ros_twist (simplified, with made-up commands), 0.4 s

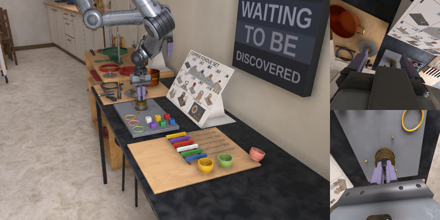R 254 -109 76, 0 1 -100, -98 21 0, 13. L 463 -6 261, 0 0 -100, 0 -100 0, 94. Base. Camera -425 -1326 633, 51 75 -41, 83 -56 1

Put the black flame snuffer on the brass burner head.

right_twist: {linear: {x: 0.000, y: 0.000, z: -0.002}, angular: {x: -0.01, y: -0.01, z: 0.00}}
right_gripper: {position: 0.026}
left_twist: {linear: {x: 0.000, y: 0.000, z: 0.000}, angular: {x: 0.00, y: 0.00, z: 0.00}}
left_gripper: {position: 0.094}
cmd_vel: {linear: {x: 0.000, y: 0.000}, angular: {z: 0.000}}
